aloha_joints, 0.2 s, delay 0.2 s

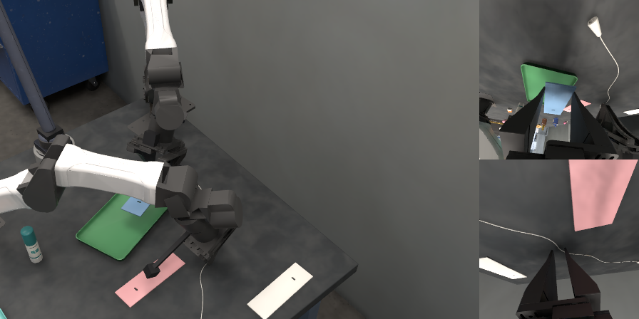R joints 34 62 34 68 70 -50, 496 30 19, 2 44 -90, -100 5 0, 20. L joints 37 -8 124 42 74 -34, 276 109 74, 12 -43 -89, 96 28 0, 49. Camera 993 -470 997, -46 55 -69, 74 67 4
[0.645, -0.136, 2.156, 0.740, 1.295, -0.587, 0.65, 0.597, 1.088, 0.586, 1.181, 1.213, -0.874, 0.27]

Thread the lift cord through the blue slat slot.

[0.645, -0.136, 2.156, 0.740, 1.295, -0.587, 0.52, 0.597, 1.048, 0.684, 1.110, 1.214, -0.872, 0.26]
